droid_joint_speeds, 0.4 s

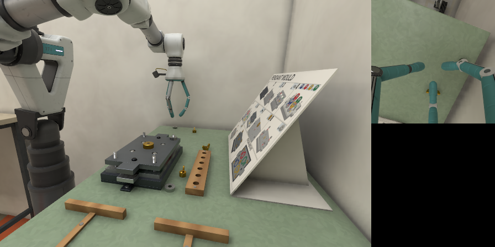R joints 113 -2 -100 96 106 -78 15, 496 194 908, 0 -1 -100, 18 98 0, 35, tips 0 -24 199, 20 12 200, -21 12 200. Torso joints 269. Base. Camera 700 -579 1066, -19 95 -24, 98 20 2

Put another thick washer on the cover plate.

[-0.17, -0.32, -0.05, -0.28, -0.12, 0.05, -0.36, 0.80, 0.000, 0.000, 0.000, 0.000, 0.000, 0.000, 0.000, 0.000, 0.000, -0.002, 0.000, 0.000, 0.000]
